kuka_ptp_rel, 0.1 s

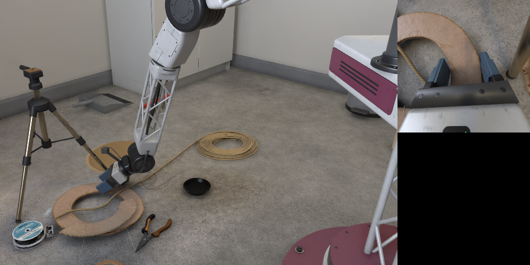R joints -48 97 12 51 123 42 23, 601 815 34, -3 81 -58, 100 0 -5, 65. Camera -631 574 876, 89 -9 -45, -10 -100 2

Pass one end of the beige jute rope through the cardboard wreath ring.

PTP_REL {A1 -0.28, A2 0.29, A3 -0.16, A4 -0.39, A5 0.05, A6 0.55, A7 0.73}
GRIP(59.0)
